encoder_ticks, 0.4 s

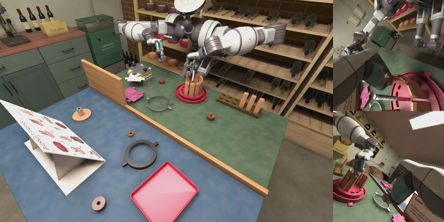R joints 129 47 -86 130 29 -28 68, 654 107 194, 38 60 -70, 39 59 71, 24, tips 21 27 153, 22 89 154, 8 54 93. L joints 2 110 40 111 147 -69 -95, 604 306 133, 22 -17 -96, 40 91 -7, 0, tips 21 -44 152, 25 -69 154, 8 -56 79. Torso joints 273. Base. Camera 1450 778 660, -58 -45 -67, -62 79 1
3519,2583,1069,3524,2376,1726,2819,24,21,27,153,22,89,154,8,54,93,2066,3301,2499,3310,3726,1264,969,0,21,-44,152,25,-69,154,8,-56,79,273,0,0,2048

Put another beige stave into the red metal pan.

3519,2583,1069,3524,2376,1727,2819,23,22,27,153,22,89,155,8,54,93,2058,3300,2496,3311,3722,1271,963,0,26,-77,138,31,-37,139,8,-56,79,273,0,0,2048
